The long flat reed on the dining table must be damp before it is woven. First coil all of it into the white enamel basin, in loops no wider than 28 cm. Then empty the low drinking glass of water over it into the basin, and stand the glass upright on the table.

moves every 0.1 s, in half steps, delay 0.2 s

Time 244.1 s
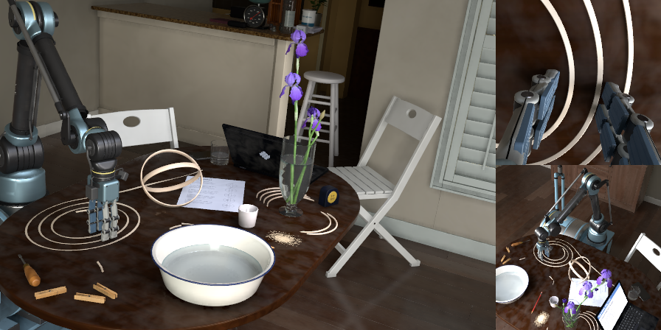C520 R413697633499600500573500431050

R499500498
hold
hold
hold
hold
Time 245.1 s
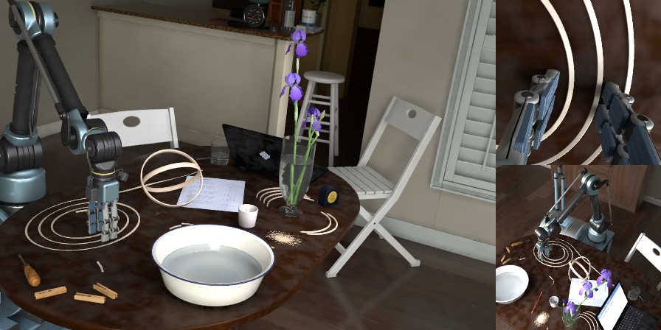C520 R413697633500600500573500431038

hold
hold
hold
hold
hold
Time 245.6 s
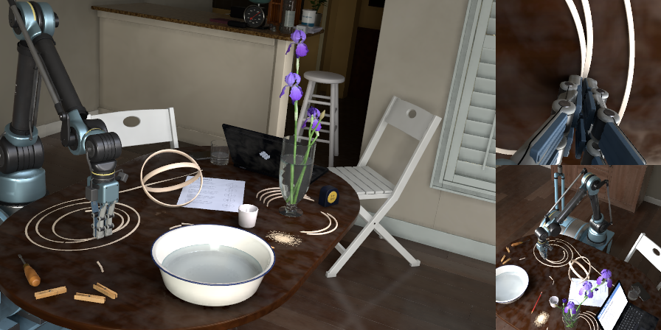C520 R413697633500600500573500431002

hold
R505498506500492500500
R512492516500484500500
R525480532502468499500
R533472549502452499500
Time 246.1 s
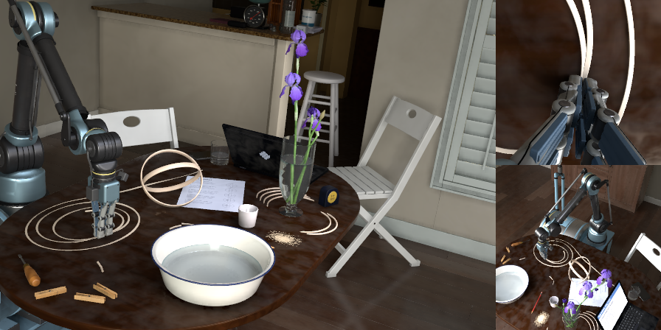C520 R414697634499600499576500435001

R540478569502436499500
R540490583500426500500
R533502582500428500500
R522510572502438499500
R514512551502456499500
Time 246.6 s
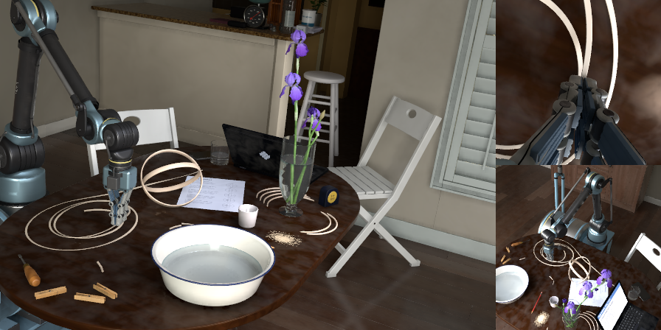C520 R423693651499600499598501483001

R507508532502472499500
R503502514502486499500
R499500503
hold
hold
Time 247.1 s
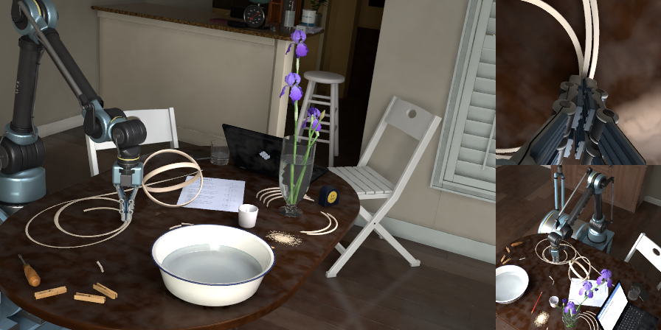C520 R425695659500600500600500506001

R483500497
R471500496500502500500
R474500497
R490500498500500500540
R499500498500500500540
